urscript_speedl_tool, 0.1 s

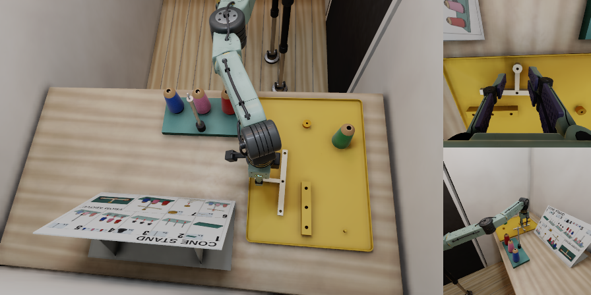R 14 859 250, 0 100 0, 12 0 99, 40. Base. Camera 938, -10 93 36, 99 11 0

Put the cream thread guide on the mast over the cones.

speedl(in_tool([0.000, 0.000, 0.000, 0.00, 0.00, 0.00]), a=5)
rq_move(171)
set_base([0.000, 0.000, 0.00])
